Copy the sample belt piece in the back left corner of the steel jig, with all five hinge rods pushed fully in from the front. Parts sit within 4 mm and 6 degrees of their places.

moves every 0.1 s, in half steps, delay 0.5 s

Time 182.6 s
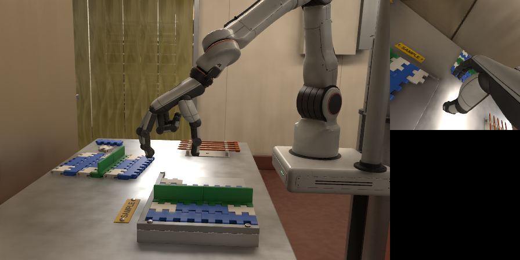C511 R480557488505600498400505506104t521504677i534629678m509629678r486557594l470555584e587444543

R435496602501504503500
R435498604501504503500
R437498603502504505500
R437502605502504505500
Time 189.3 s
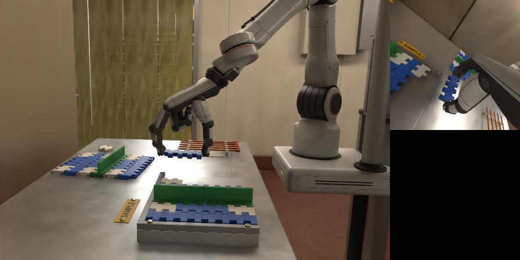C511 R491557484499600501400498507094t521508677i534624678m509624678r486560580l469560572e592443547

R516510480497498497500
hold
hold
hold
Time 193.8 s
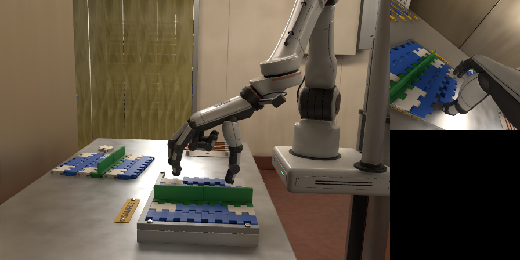C511 R502563459485599501401485505104t522504676i534629678m509629678r486557594l470556584e588445534

R560502551500500487500
R542508530500500483500
R521514506499500478500
R504510489500500481500
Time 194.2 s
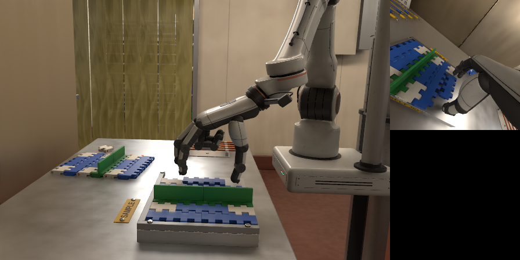C511 R507563462486599501401486505104t522504676i534629678m509629678r486557594l470556584e591444538

R495500479500500489500
R494496476499500496500
R493496478499500496500
R495498485
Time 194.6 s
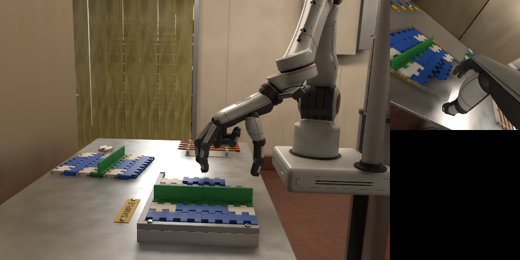C511 R520564471494600500400494505104t522504676i534629678m509629678r486557594l470556584e597443549

R496498494
R501498504
R502498511
R500498511
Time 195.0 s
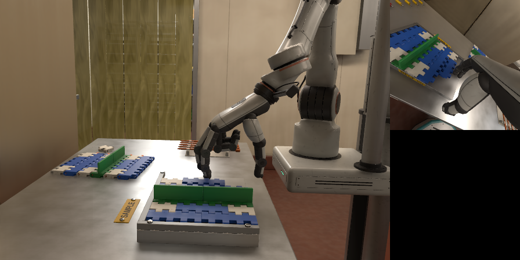C511 R520565467504600500400504505104t522504676i534629678m509629678r486557594l470556584e595443545

hold
hold
hold
R485482518500504500500t500506500i500493500m500494500
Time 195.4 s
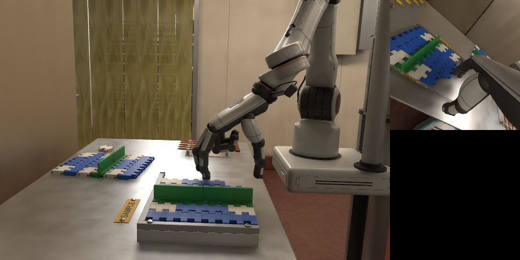C511 R519565465505600500400505505104t522504676i534629678m509629678r486557594l470556584e594443543

R467466537500508500500t500512500i500488500m500489500
R442462560500512500500t500513500i500487500m500488500
R423468578500518500500t499500500i500499500m500499500
R412474590501520503500t500504500i499498500m500498500r500500499l500500499
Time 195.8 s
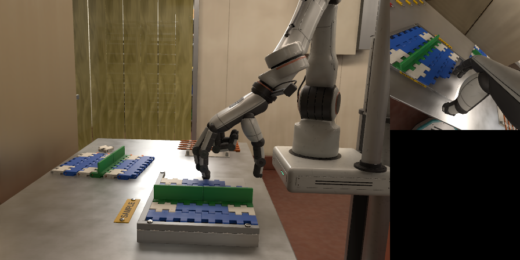C511 R519565466505600500400505505104t522504676i534629678m509629678r486557594l470556584e595443544

R411480593501520503500t500501500i500497500m500497500r499500500l500499500
R412486591503522503500t500504500l500500501
R410490591502522505500t499500500i500499500m500499500r500500501l500500501
R409492593502522505500t500507500i500498500m500498500r500500499l500500499
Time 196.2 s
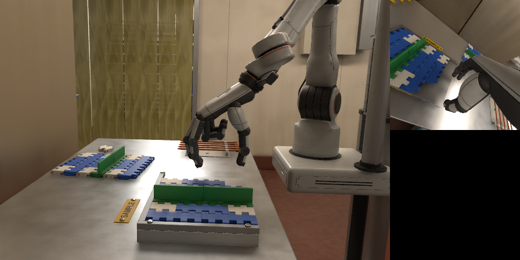C511 R510559476505600499401505512081t522515677i534617678m509618678r486557594l470556584e596443548

R408494594502522505500t500502500m500498500r501500500l501500500
R408496594502522505500t500503500l501500500
R408498594503522503500t500507499i500495500m500495499r500500497l501501498
R409500593505522504500t499500500i499500500m500499500r499500500l500501500
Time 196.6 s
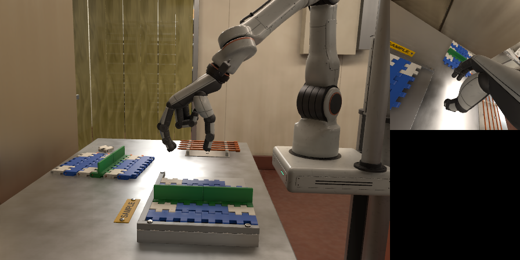C511 R490555495505600498404505527077t522516677i534614678m509616678r485557594l470555585e594443549

R407502592504522506500t500498500i500501500l500500501
R410504591502520505500r500500502
R409508593502522505500
R409512593504522506500
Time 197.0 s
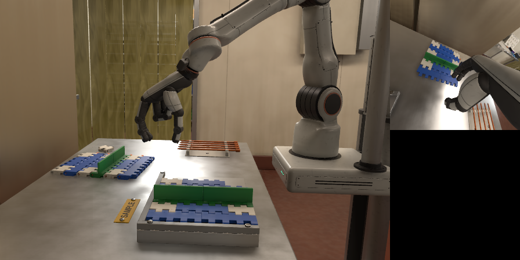C511 R469554516504600497410505542072t521520677i534613678m509614678r486557594l470555585e586444547

R410516589505520504500
R414524586503520503500
R422532580502520505500
R445536559502514505500
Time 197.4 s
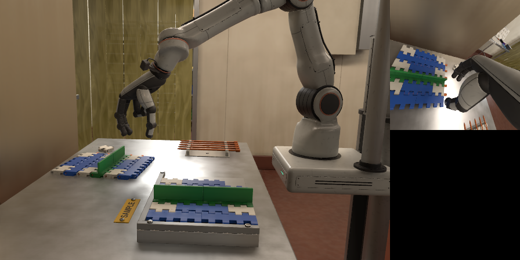C511 R449555536503600498417504556072t521520676i534613678m509613678r486557594l470556585e572448546

R469532531502508505500
R487520512
R497506503503500503500
hold
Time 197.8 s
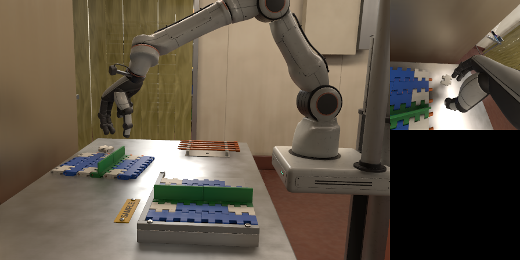C511 R429559556502600499427503569072t521519676i534613678m509613678r486557594l470556585e554456547

hold
hold
hold
R503498499
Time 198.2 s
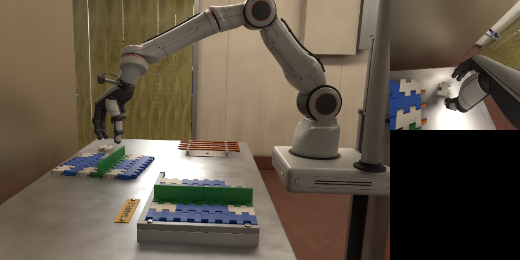C511 R423565563501600499431501572072t521519676i534613678m509613678r486557594l470556585e545462549

hold
hold
hold
R502514501
R503530499500502500500
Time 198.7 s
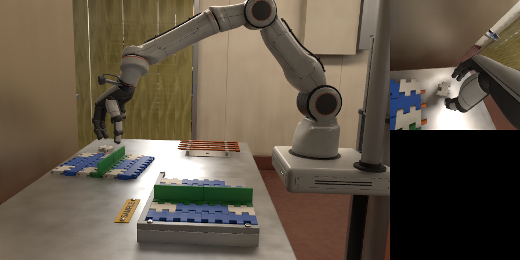C511 R423565562500600500431500572072t521519676i534613678m509613678r486557594l470556585e545462549

R503536499
R502526501
R502514501
hold
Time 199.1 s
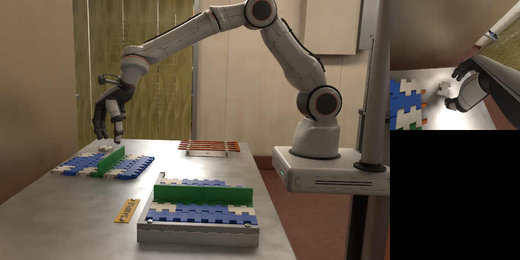C511 R423565562500600500431500572072t521519676i534613678m509613678r486557594l470556585e545462549

R502500501
hold
hold
hold
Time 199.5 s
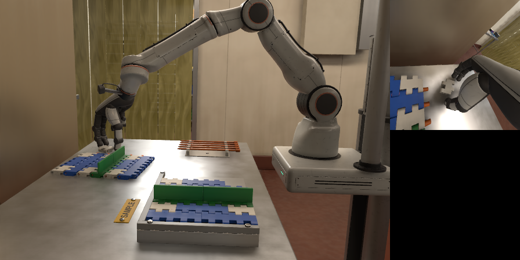C511 R423572562501600500431500573072t521519676i534613678m509613678r486557594l470556585e542464548

Rt500506500i500495500m500494500
Rt500512500i500489500m500489500
Rt500512500i500488500m500488500
Rt500511500i500488500m500488500
Rt500509500i500488500m500488500
Rt500509500i500490500m500495500
Rt500497500i500501500m500495500
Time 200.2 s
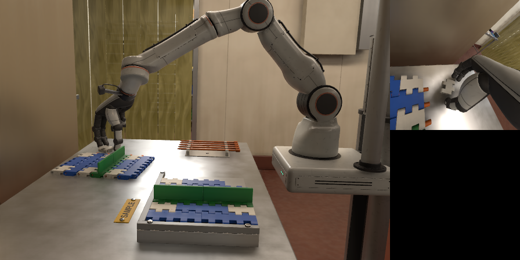C511 R423572562500600500431500573067t521522677i534611678m509610678r486557594l470556585e542464548

Rt501505498i499497498m500499499r500500499l500500499
Rt502512497i498494498m500497498r500500496l501500496
Rt502517497i498491498m500496498
R507486498t502514497r500500496l501501496
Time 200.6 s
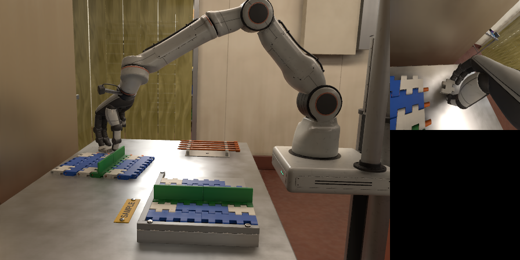C511 R422572562500600500432500573042t521533677i534598679m509594678r486557594l470556585e542464548

R514462490t502514497i499489498m500497499r500500496l501501496
R532442471499496502500i499487498r500500496
R555438448500492500500m500499500r500501496l500501497
R575446427500490500500i498486497r500501496l500501497
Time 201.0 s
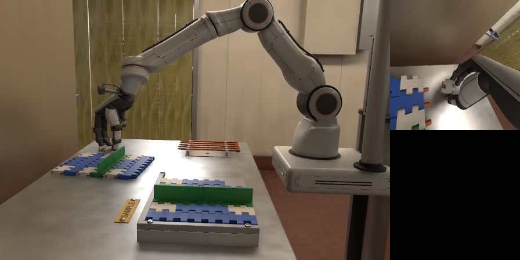C511 R422572562500600500431500573040t521534676i534599678m509591677r486557591l470556583e542464548

R585458418501488498500
R590470416499486497500t502512498i498487497m500499500r499501496l500501497
R589480413499486497500
R589486413499488497500
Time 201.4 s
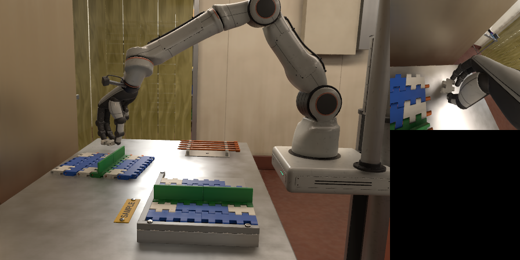C511 R428564557499600500430500571037t521536676i535600679m509588676r486557586l470557578e547460548

R591488414499488497500t503513498r500502498l500501498
R591492412499486497500
R591494412498486495500
R591498414498488495500
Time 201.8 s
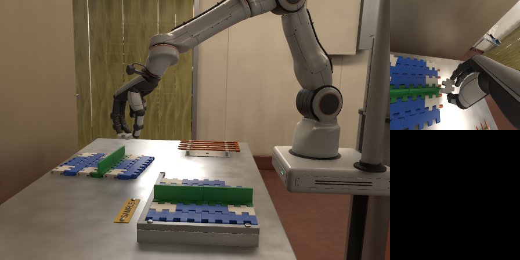C511 R446556539498600500424499565037t520535676i535600679m509587676r486558582l469558574e565450545

R591500414497488497500
R591500412499486497500
R591502412499486496500
R591506412498486495500
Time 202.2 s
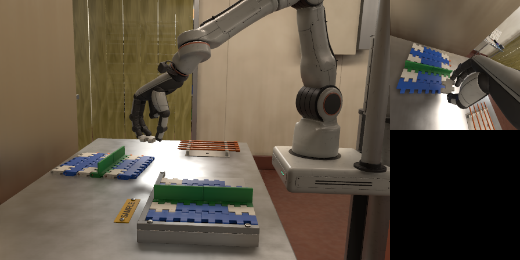C511 R466554519498600501418498557037t521535676i535600679m509587676r486560580l469559572e580445544

R589508413497486497500
R589508413497486497500
R589512413498486495500
R589514413499486496500
